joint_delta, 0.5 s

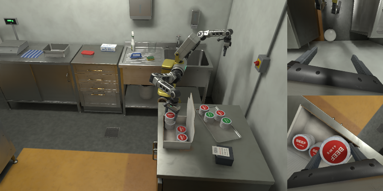R joints 56 129 -61 84 -78 92 79, 108 -685 157, -9 -12 -99, -88 47 2, 83. L joints 149 21 -135 60 143 -106 24, 460 214 362, 0 0 -100, 0 100 0, 110. Torso joints 386. Base. Camera 307 -1984 1308, -25 77 -59, 95 31 0

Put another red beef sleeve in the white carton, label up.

R455421522360474482468497 B500500500
